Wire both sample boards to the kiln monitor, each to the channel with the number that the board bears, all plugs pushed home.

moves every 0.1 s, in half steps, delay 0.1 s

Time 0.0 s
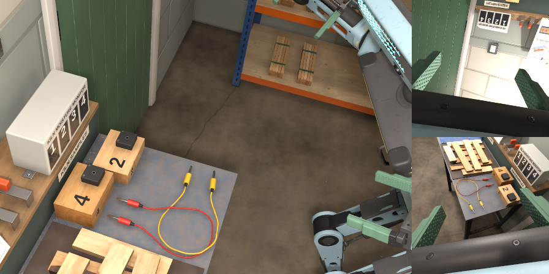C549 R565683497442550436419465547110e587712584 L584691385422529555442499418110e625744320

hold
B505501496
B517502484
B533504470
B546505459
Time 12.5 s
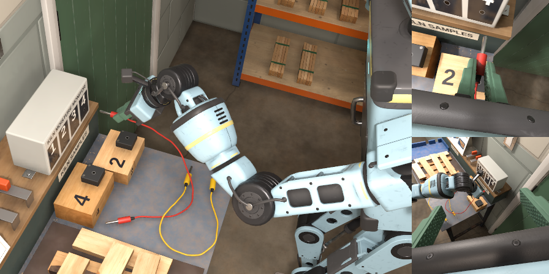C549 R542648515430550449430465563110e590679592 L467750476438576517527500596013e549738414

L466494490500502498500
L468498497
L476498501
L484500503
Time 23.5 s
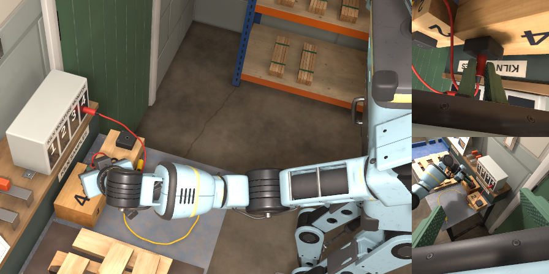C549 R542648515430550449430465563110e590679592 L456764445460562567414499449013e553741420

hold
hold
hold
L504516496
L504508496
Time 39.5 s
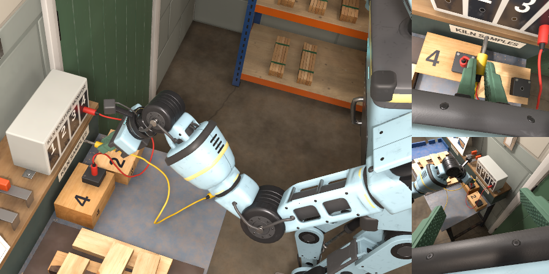C549 R542648515430550449430465563110e590679592 L460750451438577516526500597013e553744409

hold
hold
L486500491500498500500
L475498485
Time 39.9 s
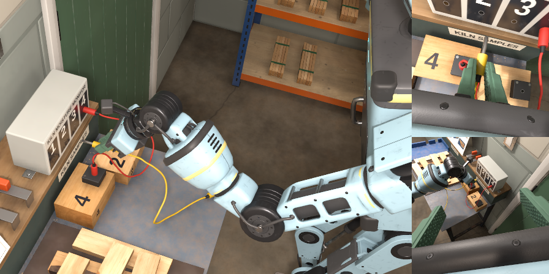C549 R542648515430550449430465563110e590679592 L459750450438577516526500597013e553744409

L469496487500498500500
L472498495
L476498501
L482500503
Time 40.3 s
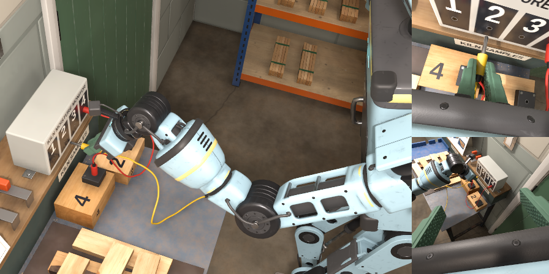C549 R542648515430550449430465563110e590679592 L452749448438577515525500597013e549740409

L484500503
L484500505
L482500505
L476500505
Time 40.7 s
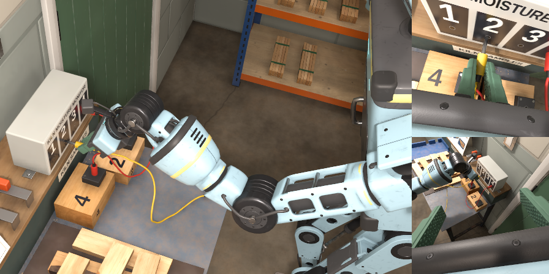C549 R542648515430550449430465563110e590679592 L449749450438577516525500597013e547737411

L472502505
L472502505
L470502505
L468502505
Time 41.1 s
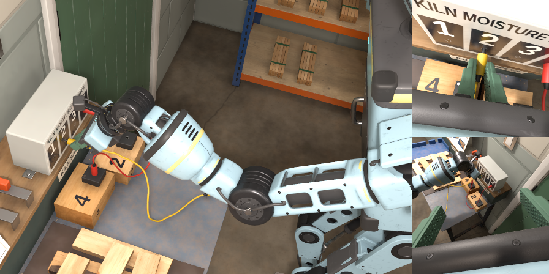C549 R542647514430550449430465563110e590679592 L444749451439577516525500597013e544732413

L474502503
hold
hold
hold
L490502498
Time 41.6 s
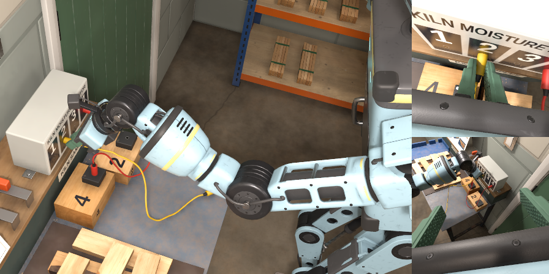C549 R542647514430550449430465563110e590679592 L443749451439578516525500597013e543730414

L498502496
L502500494
L506500494
L506500494
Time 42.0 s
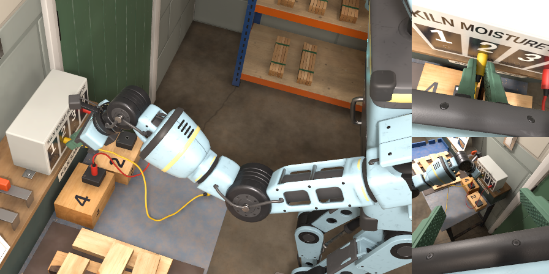C549 R541648515430550449430466563110e590679592 L443749451438577516525500597013e544732413

L506500494
hold
hold
L506500494498498500519
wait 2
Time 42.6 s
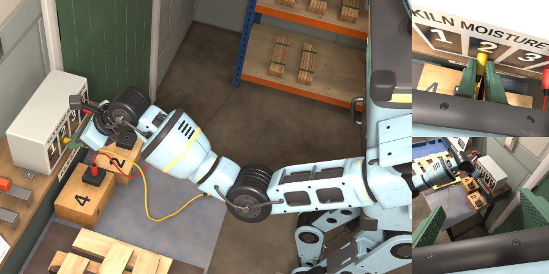C549 R541648515430550449430466563110e590679592 L444749451438577515525501597023e545733413

L502500498
L508498498
L522490495
L545482490500502500500
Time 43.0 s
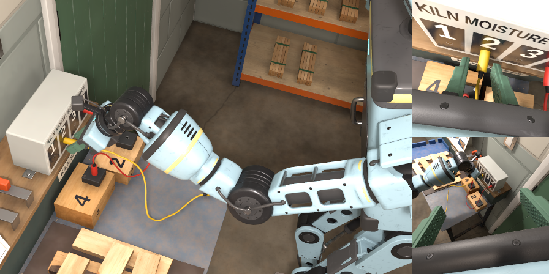C549 R542648515430550449430466563110e590679592 L445749450438577515524501597032e546735412

L569478487500506500500
L589480486500520498500
L599484489500540498500
L603490491500556496500
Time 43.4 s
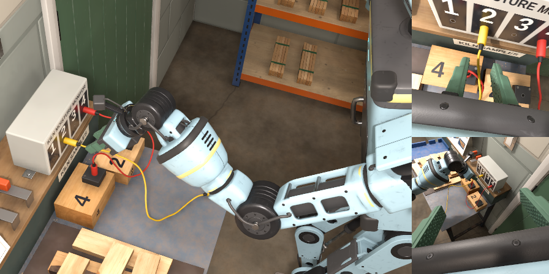C549 R542648515430550449430466563110e590679592 L461744448440577522535501594032e553745404

L605496491498564496500
L602500493498568498500
L600506495498570498500
L598510497498572496500
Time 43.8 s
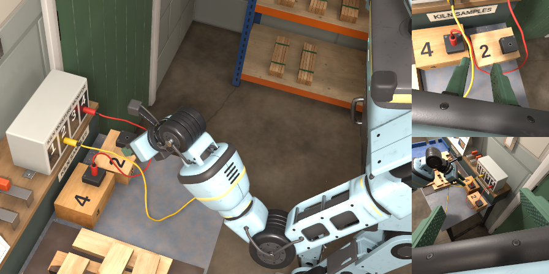C549 R542648515430550449430466563110e590679592 L483743446457578545573501568032e560751392

L594514496498572496500e515504443
L590518498500570498500e508490422
L586524498498570498500e506482418
L584530496498570498500e501476428
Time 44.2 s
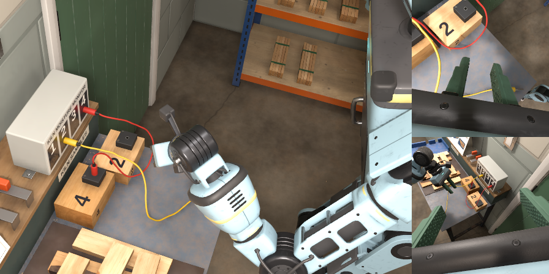C549 R542648515430550449430466563110e590679592 L503747446485579559597501523032e562749377

L580536496498570498500e502480448
L576548498498572498500e500480458
L570558499500572498500e497484472
L556572499500560498500e497486476
